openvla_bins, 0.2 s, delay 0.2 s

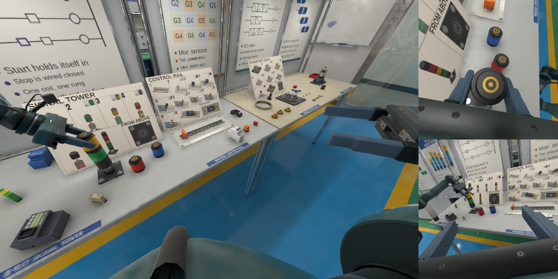R 239 -31 265, -86 -21 47, 50 -53 69, 110. L -414 4 485, 54 35 76, 56 53 -64, 49. Base. Camera 489, 0 -77 -64

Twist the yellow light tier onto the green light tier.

128 128 128 128 128 128 255 128 128 129 128 128 128 176 128 128 128
